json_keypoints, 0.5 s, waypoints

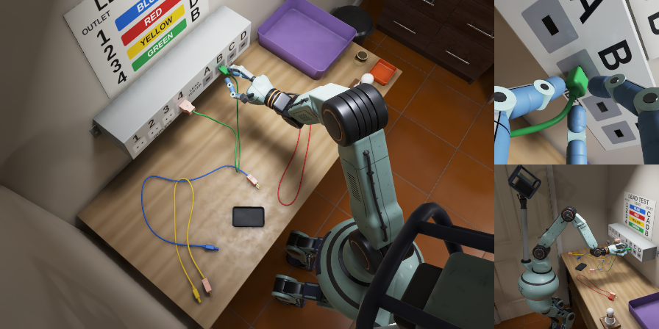R 503 -385 1043, 93 -33 -15, -22 -84 49, 24, tips 0 -20 147, 18 10 147, -17 10 147. Base. Camera 267 280 1978, 9 -38 -92, -94 -33 4
{"arm": {"points": [391.1, -345.2, 1060.3, 507.9, -366.2, 1031.7, 498.1, -403.6, 1053.6], "thumb": [0.0, -20.3, 146.7], "index": [17.7, 10.4, 147.1], "middle": [-17.1, 9.9, 147.1]}, "base": [0.0, 0.0, 0.000]}

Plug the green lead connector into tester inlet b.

{"arm": {"points": [387.9, -343.9, 1049.8, 503.9, -373.2, 1034.4, 497.5, -394.4, 1047.0], "thumb": [0.0, -10.9, 146.7], "index": [8.6, 5.0, 147.0], "middle": [-8.0, 4.5, 147.2]}, "base": [-0.5, -0.2, -0.001]}
